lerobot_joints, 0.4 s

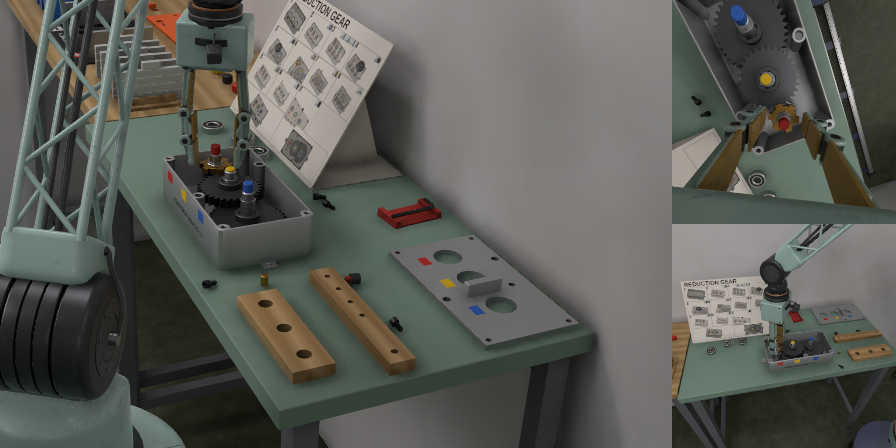R joints 33 30 104 0 46 -4, 644 -405 97, 0 0 -100, 49 87 0, 65. Torso joints 26. Base. Camera -1006 161 869, 80 -39 -46, -41 -91 5
{"j1.pos": 33.4, "j2.pos": 30.3, "j3.pos": 104.0, "j4.pos": -0.1, "j5.pos": 45.6, "j6.pos": -4.2, "grip.pos": 37, "t1.pos": 25.9, "forward.pos": 0.0, "left.pos": 0.0, "turn_left.pos": 0.0}

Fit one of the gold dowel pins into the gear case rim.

{"j1.pos": 35.2, "j2.pos": 24.4, "j3.pos": 106.7, "j4.pos": 0.0, "j5.pos": 48.7, "j6.pos": -6.1, "grip.pos": 37, "t1.pos": 26.0, "forward.pos": 0.0, "left.pos": 0.0, "turn_left.pos": 0.0}
